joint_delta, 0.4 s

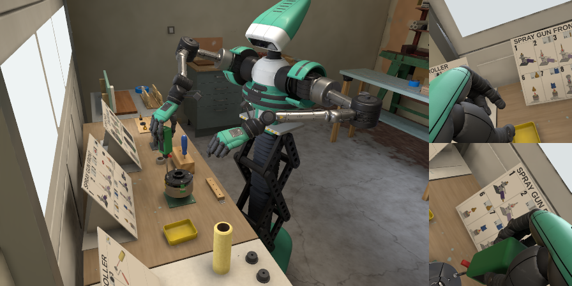R joints 112 20 -114 87 -103 55 -118, 568 -6 313, 0 -3 -100, 98 21 0, 36, tips 15 21 124, 21 72 126, 4 73 125, -14 72 121, -28 67 109. L joints 85 81 -90 121 59 -31 57, 505 225 321, 26 -38 -89, -95 5 -30, 13, tips 15 -27 124, 15 -67 126, 7 -43 74, -10 -41 66, -22 -39 60. Torso joints 415. Base. Camera 1074 958 832, -55 -71 -45, -80 60 3

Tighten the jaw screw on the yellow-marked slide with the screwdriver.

R486495493496485489510485t502537486i499478493m501488496r502496499l500500500 L500498500497501500499501t500500500i499500500m499500500r500500500l500500500 B500500500
